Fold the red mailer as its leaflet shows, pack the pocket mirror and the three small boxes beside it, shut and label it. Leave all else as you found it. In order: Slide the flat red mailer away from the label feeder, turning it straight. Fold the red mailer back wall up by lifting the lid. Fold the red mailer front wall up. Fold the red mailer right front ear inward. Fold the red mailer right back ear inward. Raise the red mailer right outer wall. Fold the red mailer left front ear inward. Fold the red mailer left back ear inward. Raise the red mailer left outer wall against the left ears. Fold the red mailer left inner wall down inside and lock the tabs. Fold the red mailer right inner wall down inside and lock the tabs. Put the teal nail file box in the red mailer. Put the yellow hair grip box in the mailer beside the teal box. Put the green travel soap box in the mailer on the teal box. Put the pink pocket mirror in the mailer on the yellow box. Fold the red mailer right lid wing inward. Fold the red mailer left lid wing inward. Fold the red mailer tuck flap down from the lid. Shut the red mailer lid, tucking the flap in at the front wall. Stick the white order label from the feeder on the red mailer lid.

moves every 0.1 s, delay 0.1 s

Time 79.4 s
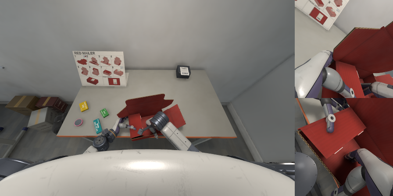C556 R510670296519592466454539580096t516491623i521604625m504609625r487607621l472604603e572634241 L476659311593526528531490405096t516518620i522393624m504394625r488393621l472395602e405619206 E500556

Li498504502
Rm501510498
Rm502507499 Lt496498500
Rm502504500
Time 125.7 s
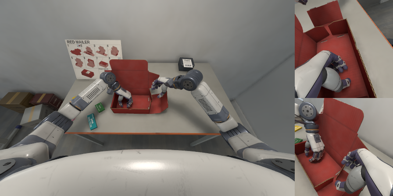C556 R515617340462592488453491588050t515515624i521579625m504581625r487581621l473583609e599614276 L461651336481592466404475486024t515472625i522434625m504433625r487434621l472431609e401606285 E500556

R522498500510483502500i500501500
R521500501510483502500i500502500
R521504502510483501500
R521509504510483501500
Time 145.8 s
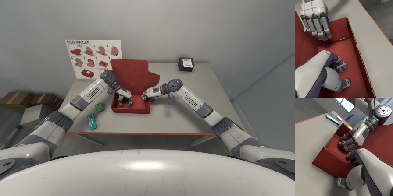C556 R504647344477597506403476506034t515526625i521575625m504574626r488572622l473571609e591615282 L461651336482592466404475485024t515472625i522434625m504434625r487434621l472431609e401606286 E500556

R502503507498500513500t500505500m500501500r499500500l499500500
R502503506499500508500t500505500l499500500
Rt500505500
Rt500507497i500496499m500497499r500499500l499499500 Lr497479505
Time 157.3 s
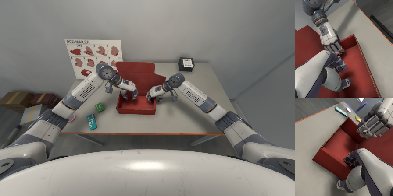C556 R514646343500600504400500502042t515518624i521575626m504575625r487576621l472578609e595609287 L473629337491599492402490482024t515472625i521434626m504433625r487433622l472431609e398602285 E500556

hold
hold
R500500500
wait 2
Le510511497
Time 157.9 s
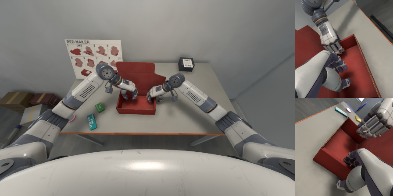C556 R514646342500600504400500502042t515518624i521575626m504575625r487576621l472578609e595608286 L473629337491599492402490482024t515472625i521434626m504433625r487433622l472431609e398602285 E500556

Le520522494
Re502497502 Le526526492
Le528524492
Le530523492
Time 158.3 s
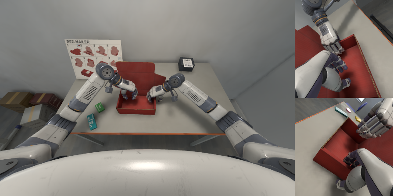C556 R514646342500600504400500502042t515518624i521575626m504575625r487576621l472578609e595608287 L473629337492599492402490482024t515472625i521434626m504433625r487433622l472431609e404609283 E500556

Le526519494
hold
hold
hold
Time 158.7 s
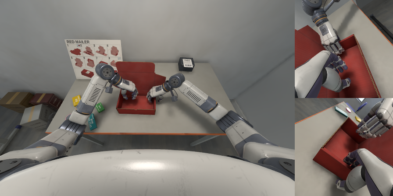C556 R514646342500600504400500502042t515518624i521575626m504575625r487576621l472578609e596608287 L472629337492599492402490482024t515472625i521434626m504433625r487433622l472431609e413617280 E500556

R499486496498500499500t500498500i500502500m500502500r500502500l500502500 L487495497500498500500t500510500i500490500m500490500r500490500l500490500
R499472492496501497500 L474491494501496499500t500517500i500484500m500484500r500485500l500483500
R500464493495501493500 L459492495502495499500r500486500
R503467496494502490500 L450496498502495499500e473497478
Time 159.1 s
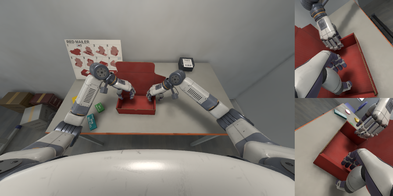C556 R514639340502600500400502503045t515517624i521577626m504577626r487578621l472579609e596606289 L466627336493599492403491479047t515484625i521422626m504422625r487422622l472418609e409616278 E500556

R510474499493506494500 L444499501502494499500
R517484498492510501500 L444500502501493498500i500499500
R523490497492513506500 L446499501501493498500
R524491496492514509500 L448499498502494499500
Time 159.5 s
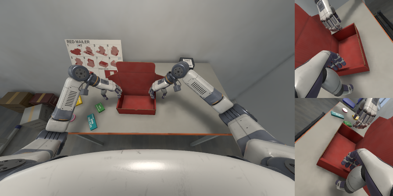C556 R519630339506599490401508512045t515517624i521577626m504577626r487578621l472580609e598601292 L444627336496600494405494470057t515489625i521418626m504417625r487417622l472414609e398614269 E500556

R524491497492515509500 L454505487502494499500
R524491497491515510500 L459511474502494499500e482501455
R524491496491515509500 L466515463502494499500e487504446
R524492496492515509500 L470516458502494499500e491502441
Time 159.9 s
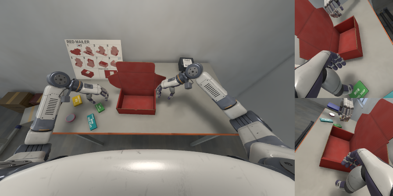C556 R528626337490597479405497532045t515517624i521577626m504577626r487578621l472580609e607601284 L426629329498600497408497462057t515490625i521417626m504417625r487417622l472414609e389612255 E500556

R523492498492515509500 L472516456501494499500e496500439
R521493502492515509500 L472516457501494499500e502500441
R516495511492514509500 L475515463501494499500
R511497519492514510500 L480513471501495500500
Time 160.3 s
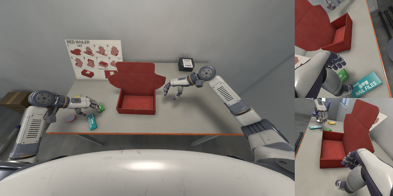C556 R536622337473592472415491552045t515517624i521577626m504577626r487578621l472580609e614601275 L414636312500600500411500454057t515490625i521417626m504417625r487417622l472414609e387613231 E500556

R508498524491515510500 L488508484
R508498524492515509500 L496503494
R508498524492515509500
R507498523492515509500
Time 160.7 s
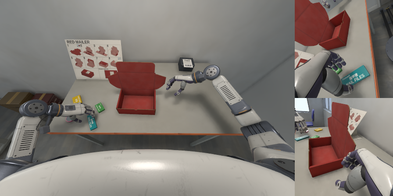C556 R539621346455584469430487570045t515517624i521577626m504577626r487578621l472580609e614602274 L410638306500600501413500451057t515490625i521417626m504417625r487417622l472414609e389613220 E500556

R503498522492514509500
R499498523492515509500
R497498523492515509500
R496498523492515509500
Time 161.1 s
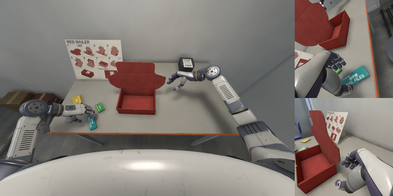C556 R540620354440574471445488583045t515517624i521577626m504577626r487578621l472580609e611605275 L410638306500600500413500451057t515490625i521417626m504417625r487417622l472414609e389613220 E500556

R495498522493515509500
R494498522493515509500
R495498522492515509500
R495498522492515509500
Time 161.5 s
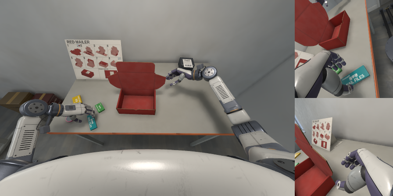C556 R537618365424561478467493594045t515517624i521577626m504577626r487578621l472580609e607607276 L410638306500600500413500451057t515490625i521417626m504417625r487417622l472414609e389613220 E500556

R495498520493514509500
R496498516494511507500
R497499509497507504500
hold
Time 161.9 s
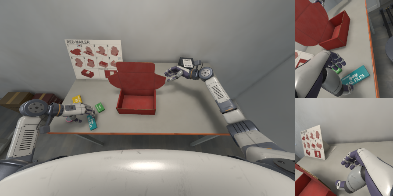C556 R535617373415551487485500599045t515517624i521577626m504577626r487578621l472580609e604609277 L410638306500600500413500451057t515490625i521417626m504417625r487417622l472414609e389613220 E500556

hold
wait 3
L501500499
hold
hold
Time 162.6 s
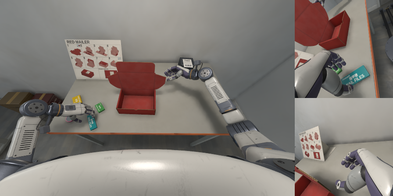C556 R535617373414550488486499599045t515517624i521577626m504577626r487578621l472580609e604609277 L410638306500600500413500451057t515490625i521417626m504417625r487417622l472414609e389613220 E500556

hold
L500512500
L500523500
L501529499
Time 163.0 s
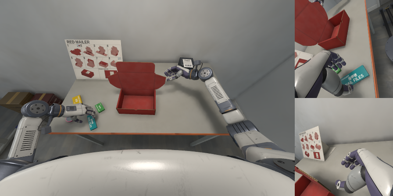C556 R535617373414550488486499599045t515517624i521577626m504577626r487578621l472580609e604609277 L410641306500600500413500451057t515490625i521417626m504417625r487417622l472414609e390613219 E500556

L501528500
L500525500
L500519500
L500511500
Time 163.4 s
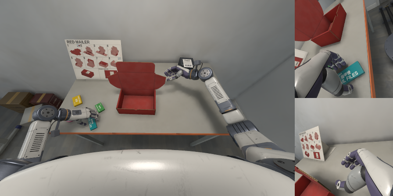C556 R535617373414550488486499599045t515517624i521577626m504577626r487578621l472580609e604609277 L410651306500600500413500451057t515490625i521417626m504417625r487417622l472414609e393615218 E500556

hold
hold
Lt500495500i500505500m500505500r500505500l500505500
hold
Li500505500m500505500r500505500l500505500
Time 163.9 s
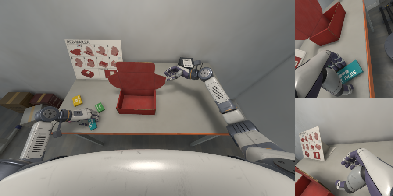C556 R535617373414550488486499599045t515517624i521577626m504577626r487578621l472580609e604609277 L410654306500600500413500451057t515489625i521417626m504418625r487417622l472414609e394616217 E500556

Lt500496500i500505500m500505500r500505500l500505500
Lt500496500i500506500m500505500r500505500l500505500
Lt500496500i500506500m500505500r500506500l500505500
Lt500495500i500506500m500505500r500506500l500505500
